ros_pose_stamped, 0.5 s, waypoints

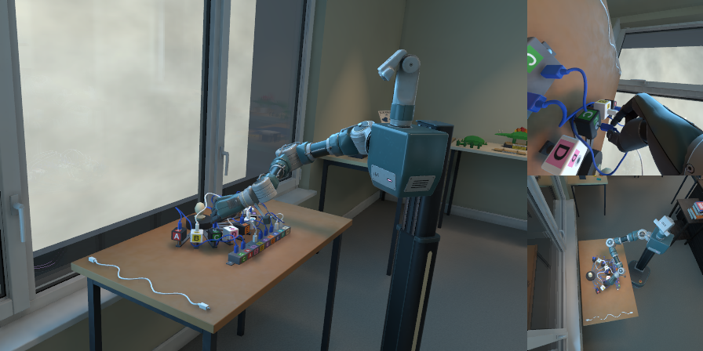R 590 -278 105, 23 -70 -67, 95 30 1, 1, tips 15 36 124, 16 58 125, 6 45 63, -10 43 56, -22 42 51. Base. Camera 1035 1228 714, -37 -89 -26, -93 36 7
pose: {position: {x: 0.5896, y: -0.2778, z: 0.1053}, orientation: {x: 0.542, y: 0.736, z: -0.235, w: 0.330}}
gripper: {position: 0.0007}
thumb: {thumb_x: 0.0152, thumb_y: 0.0360, thumb_z: 0.1236}
index: {index_x: 0.0158, index_y: 0.0582, index_z: 0.1249}
middle: {middle_x: 0.0064, middle_y: 0.0453, middle_z: 0.0627}
ring: {ring_x: -0.0100, ring_y: 0.0430, ring_z: 0.0558}
little: {little_x: -0.0221, little_y: 0.0422, little_z: 0.0509}
base: {forward: 0.0000, left: 0.0000, turn_left: 0.000}

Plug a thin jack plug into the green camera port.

pose: {position: {x: 0.5855, y: -0.2808, z: 0.0908}, orientation: {x: 0.542, y: 0.737, z: -0.236, w: 0.329}}
gripper: {position: 0.0000}
thumb: {thumb_x: 0.0196, thumb_y: 0.0615, thumb_z: 0.1126}
index: {index_x: 0.0212, index_y: 0.0321, index_z: 0.1129}
middle: {middle_x: 0.0064, middle_y: 0.0454, middle_z: 0.0627}
ring: {ring_x: -0.0103, ring_y: 0.0423, ring_z: 0.0559}
little: {little_x: -0.0214, little_y: 0.0414, little_z: 0.0507}
